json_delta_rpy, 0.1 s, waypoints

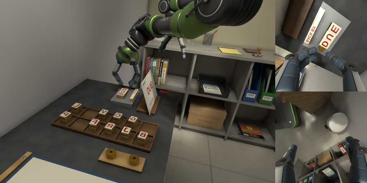R 613 -222 125, 0 0 -100, 100 0 0, 126, tips 0 -75 146, 12 74 147, -12 74 147. L 575 129 53, 0 0 -100, 54 84 0, 23, tips 0 21 145, 12 -19 146, -12 -19 147. Base. Camera 39 607 363, 63 -64 -44, -69 -72 8

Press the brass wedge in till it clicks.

{"right": {"position": {"x": 0.5, "y": -0.7, "z": -1.1}, "rotation": {"roll": 0.0, "pitch": -0.1, "yaw": 0.0}}, "left": {"position": {"x": -0.9, "y": 0.9, "z": -7.8}, "grip": 0.19, "thumb": {"thumb_x": 0.0, "thumb_y": 0.5, "thumb_z": -0.4}, "index": {"index_x": 0.0, "index_y": -0.1, "index_z": 0.0}, "middle": {"middle_x": 0.0, "middle_y": -0.2, "middle_z": -0.6}}, "base": {"forward": 0.1, "left": 0.2, "turn_left": 0.0}}
